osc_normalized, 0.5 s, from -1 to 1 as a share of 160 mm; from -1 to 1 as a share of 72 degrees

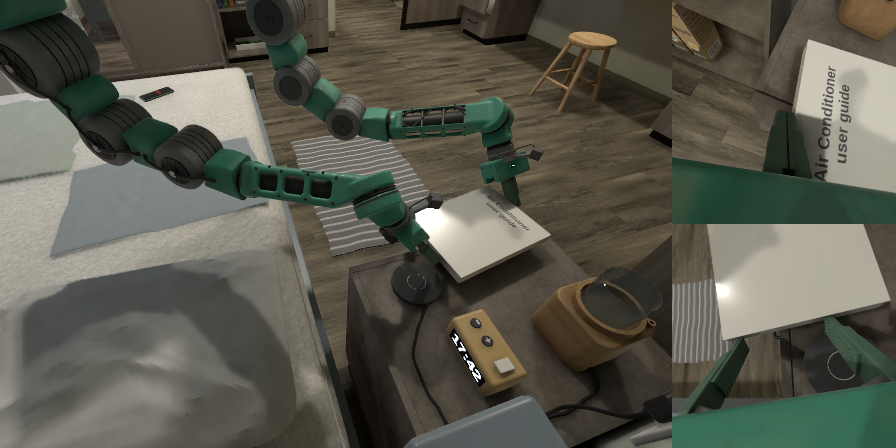R 532 261 115, 10 57 -81, 99 -16 0, 104. L 596 550 102, 68 -10 -73, -15 -99 -1, 0. Base. Camera 806 -166 681, -56 39 -73, 58 81 -1

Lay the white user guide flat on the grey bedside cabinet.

[0.000, 0.000, 0.000, 0.000, 0.000, 0.000, -1.00, 0.000, 0.000, 0.000, 0.000, 0.000, 0.000, 1.00, 0.019, -0.002, 0.000]
